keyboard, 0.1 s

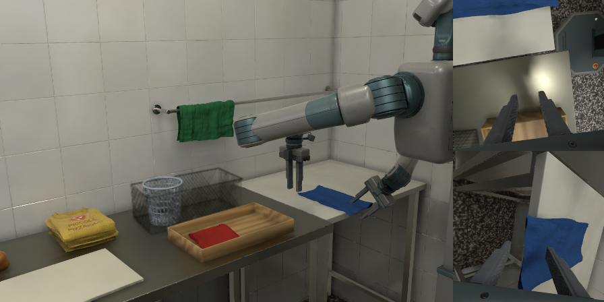R 548 701 1784, -40 72 57, -42 -69 58, 68. L 263 576 1720, 2 100 -2, 58 -3 -81, 40. Base. Camera 710, -1 24 97, 100 2 0

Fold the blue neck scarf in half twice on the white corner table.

R> a5 f1 w6
